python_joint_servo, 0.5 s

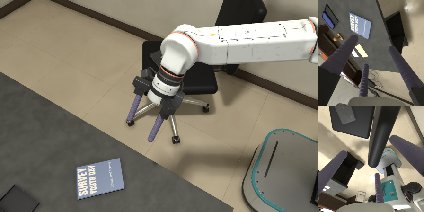R joints 166 6 5 75 28 -105 33, 603 -247 1017, 8 5 -99, 6 -100 -5, 116. L joints 152 -6 -28 77 13 -73 -15, 661 502 933, 14 48 -87, -25 -83 -50, 86. Torso joints 408. Camera 456 776 1514, 29 -49 -82, -85 -52 0
right.servo_j([2.901, 0.110, 0.091, 1.306, 0.497, -1.830, 0.576])
right.gripper.move(0.116)
left.servo_j([2.652, -0.097, -0.494, 1.339, 0.224, -1.266, -0.255])
left.gripper.move(0.086)
torso.move(0.408)

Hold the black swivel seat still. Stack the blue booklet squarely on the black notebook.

right.servo_j([2.901, 0.110, 0.091, 1.305, 0.498, -1.831, 0.577])
left.servo_j([2.520, -0.021, -0.590, 1.281, -0.022, -0.858, -0.447])
left.gripper.move(0.071)
